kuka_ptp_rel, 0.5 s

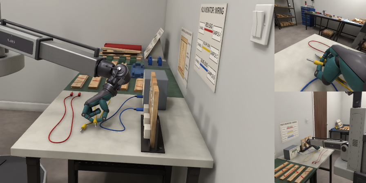R joints 14 81 273 -42 -99 154, 706 -327 22, 17 -45 -88, -93 -36 0, 0, tips 18 35 105, 19 58 104, 7 32 71, -8 29 64, -17 31 57. Torso joints 604. Base. Camera 1018 -1349 467, -15 95 -28, 98 17 6

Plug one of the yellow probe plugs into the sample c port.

PTP_REL {A1 -0.64, A2 1.64, A3 -36.3, A4 -2.93, A5 11.82, A6 -14.86}
GRIP(0.4)
SET_middle({middle_x 0.0, middle_y 0.1, middle_z 1.2})
SET_ring({ring_x 0.6, ring_y 0.6, ring_z 1.1})
